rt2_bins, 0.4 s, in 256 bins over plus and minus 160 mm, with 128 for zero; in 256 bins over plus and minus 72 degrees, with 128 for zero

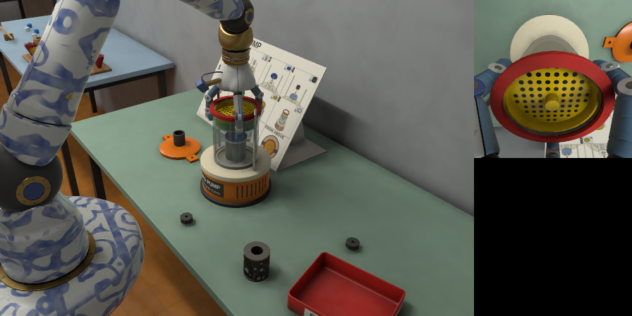R 521 174 188, 2 4 -100, 37 93 5, 111, tips 0 -66 147, 53 31 147, -54 31 147. Base. Camera 85 -644 665, 40 75 -53, 88 -47 0

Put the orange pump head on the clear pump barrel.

0 128 129 176 128 128 128 49 128 135 128 126 127 128 130 127 128 128 128 128
